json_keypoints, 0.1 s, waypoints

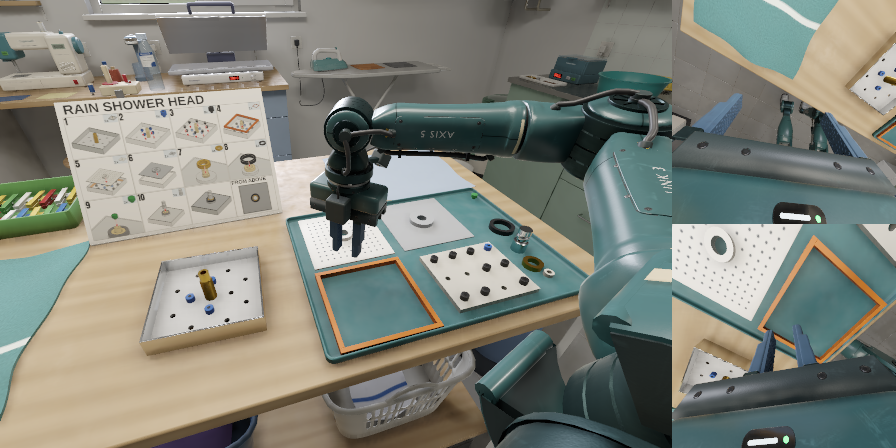R 433 -300 96, 1 0 -100, -88 -47 0, 25. L 481 244 253, 0 0 -100, 0 -100 0, 110. Base. Head -35 36. Camera 101 -50 443, 67 -46 -59, -57 -82 0
{"right": {"points": [432.6, -300.1, 216.2, 453.5, -289.7, 96.3, 413.5, -311.2, 96.1]}, "left": {"points": [480.6, 244.3, 373.3, 480.7, 179.2, 253.3, 480.5, 309.2, 253.2]}, "base": [0.0, 0.0, 0.000], "head": [-0.603, 0.626]}

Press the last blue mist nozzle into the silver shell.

{"right": {"points": [408.8, -377.3, 216.7, 428.8, -366.0, 96.7, 389.4, -388.7, 96.6]}, "left": {"points": [480.7, 243.5, 373.1, 480.8, 178.6, 253.1, 480.6, 308.6, 253.1]}, "base": [0.1, 0.3, 0.000], "head": [-0.599, 0.628]}
